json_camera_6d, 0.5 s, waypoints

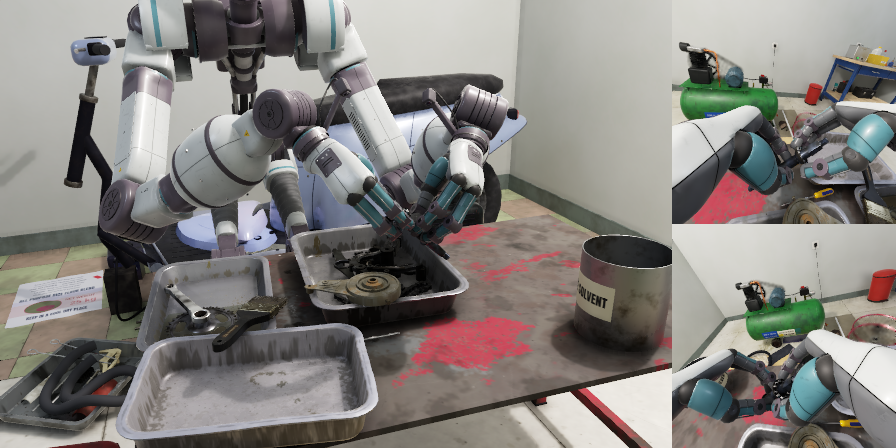R 99 -12 906, 71 59 40, 11 47 -88, 29, tips 21 30 153, 30 82 154, 6 75 155. L 137 2 922, -61 79 11, -26 -33 91, 10, tips 21 -42 153, 29 -72 155, 5 -73 154. Camera 1096, -5 -94 -35
{"right": {"position": [0.099, -0.012, 0.906], "rotation": [0.701, -0.660, -0.270, 0.106, 0.471, -0.876], "gripper": 0.029, "thumb": [0.021, 0.030, 0.153], "index": [0.030, 0.082, 0.154], "middle": [0.006, 0.075, 0.155]}, "left": {"position": [0.137, 0.002, 0.922], "rotation": [-0.749, -0.521, -0.409, -0.264, -0.332, 0.906], "gripper": 0.010, "thumb": [0.021, -0.042, 0.153], "index": [0.029, -0.072, 0.155], "middle": [0.005, -0.073, 0.154]}}

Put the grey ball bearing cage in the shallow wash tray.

{"right": {"position": [0.099, -0.012, 0.906], "rotation": [0.701, -0.660, -0.270, 0.106, 0.471, -0.876], "gripper": 0.011, "thumb": [0.023, 0.043, 0.151], "index": [0.030, 0.073, 0.152], "middle": [0.006, 0.072, 0.152]}, "left": {"position": [0.138, 0.001, 0.922], "rotation": [-0.749, -0.521, -0.409, -0.264, -0.332, 0.906], "gripper": 0.000, "thumb": [0.024, -0.060, 0.147], "index": [0.029, -0.060, 0.150], "middle": [0.006, -0.067, 0.152]}}
